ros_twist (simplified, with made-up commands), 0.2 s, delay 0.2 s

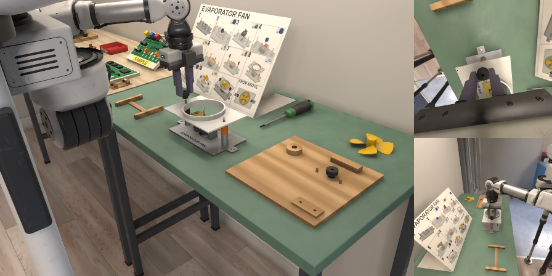R 581 194 104, 0 0 -100, 100 6 0, 24. Base. Camera 96 -648 483, 48 73 -48, 82 -57 -6

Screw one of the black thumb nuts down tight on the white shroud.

twist: {linear: {x: 0.001, y: 0.000, z: -0.019}, angular: {x: 0.00, y: 0.00, z: 0.00}}
gripper: {position: 0.016}
cmd_vel: {linear: {x: 0.000, y: 0.000}, angular: {z: 0.00}}
